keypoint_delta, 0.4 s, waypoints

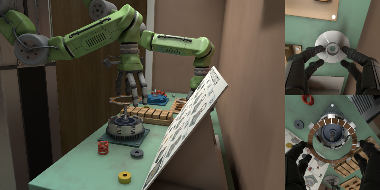R -35 167 677, 5 100 0, -49 3 87, 118, tips 18 -68 148, 18 67 147, -18 61 149, -18 -61 149. L 252 250 819, 5 100 -1, 98 -5 -19, 40, tips 19 28 146, 18 -28 147, -18 -28 147, -18 28 146. Base. Camera 306, 1 23 97, 100 -2 0

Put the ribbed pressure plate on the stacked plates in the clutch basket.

R504542498480503513496497488t500504501i500494502m500501500r500500500 L500500500504499499495500501i500500500m500500500r500500500 B500500500
